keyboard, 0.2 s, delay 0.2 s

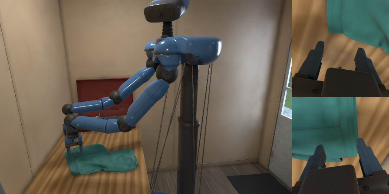R -511 627 1171, 0 100 0, -85 0 -52, 58. L -439 645 1023, 1 100 0, 93 -1 36, 58. Base. Camera 785, -1 27 96, 100 2 0

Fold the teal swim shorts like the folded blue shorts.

R> f19 L> f19
